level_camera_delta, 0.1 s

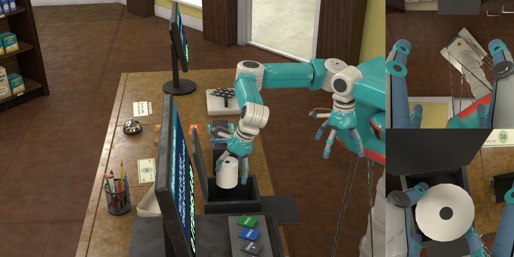R 80 932 1333, -34 93 15, 76 18 62, 65, tips 0 -47 126, 100 0 105, 0 32 127, -75 0 122. L 410 842 1290, 0 100 0, -72 0 70, 126, tips 0 73 123, 73 0 123, 0 -73 123, -73 0 123. Camera 1116, -2 51 86, 100 4 0

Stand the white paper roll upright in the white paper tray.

R500496513500496500485t500509500i500500500m500485496r500500500 L500500500500500500500
